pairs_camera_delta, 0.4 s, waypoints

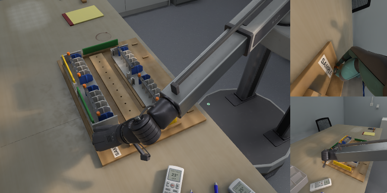R -144 152 886, -24 6 97, -93 29 -25, 0, tips 16 39 122, 16 62 122, 6 34 82, -8 30 71, -17 31 63. Base. Camera 774, -1 -69 -73

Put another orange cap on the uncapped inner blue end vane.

position x=-1 y=-43 z=-45 thumb thumb_x=+1 thumb_y=+6 thumb_z=-2 index index_x=+1 index_y=-5 index_z=-1 middle middle_x=+0 middle_y=-1 middle_z=-6 ring ring_x=+0 ring_y=-1 ring_z=-3 little little_x=+1 little_y=+0 little_z=-1
